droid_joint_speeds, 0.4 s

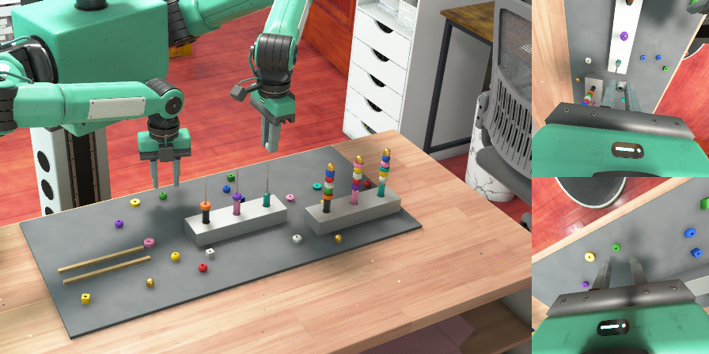R joints 111 33 -108 123 -78 76 -62, 443 -92 69, 0 0 -100, 52 85 0, 35. L joints 122 16 -115 80 -56 82 -51, 633 42 199, 0 -1 -100, -96 27 0, 17. Torso joints 676. Camera 1613 -985 1035, -58 60 -54, 70 71 4

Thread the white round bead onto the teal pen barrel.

[-0.03, -0.01, -0.04, 0.10, -0.08, -0.06, 0.11, 0.68, -0.01, -0.05, 0.01, -0.07, 0.01, 0.02, -0.01, 0.87, -0.002]
